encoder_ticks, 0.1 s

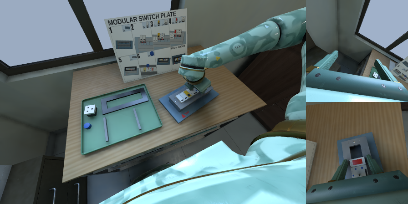R joints 128 57 -129 134 -152 120 115, 430 -357 808, 11 -54 -83, -98 -19 0, 57. L joints 98 107 -24 136 -119 106 18, 386 428 1150, 81 18 -56, 27 -96 9, 110. Torso joints 172. Base. Head -23 57. Camera 209 -27 1189, 50 -21 -84, -39 -92 0
3500,2692,577,3567,316,3412,3354,57,3165,3266,1779,3594,699,3255,2256,110,172,0,0,2048,1788,2701

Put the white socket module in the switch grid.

3530,2685,597,3586,342,3438,3342,57,3166,3267,1777,3594,700,3253,2256,110,172,0,0,2048,1790,2700
